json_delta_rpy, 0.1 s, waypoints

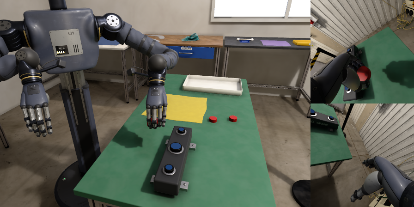R 468 -129 167, 0 0 -100, 100 0 0, 96, tips 15 -12 123, 21 106 124, 4 106 125, -13 107 122, -28 104 102. L 542 226 110, 0 0 -100, -87 49 0, 43, tips 15 -17 124, 21 -75 125, 4 -76 125, -12 -70 122, -27 -88 110. Base. Camera 1182 -48 542, -81 37 -46, 42 91 -3

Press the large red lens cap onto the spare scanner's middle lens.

{"right": {"position": {"x": 0.1, "y": -0.1, "z": -0.1}}, "left": {"position": {"x": 68.0, "y": 11.8, "z": 18.1}, "rotation": {"roll": 0.1, "pitch": -0.3, "yaw": 1.2}, "grip": 0.30, "thumb": {"thumb_x": 0.7, "thumb_y": -13.1, "thumb_z": -2.0}, "index": {"index_x": -0.1, "index_y": 7.8, "index_z": -1.2}, "middle": {"middle_x": 0.4, "middle_y": 4.8, "middle_z": -1.0}, "ring": {"ring_x": 0.0, "ring_y": 0.1, "ring_z": 0.0}, "little": {"little_x": -0.1, "little_y": -1.7, "little_z": -0.2}}}
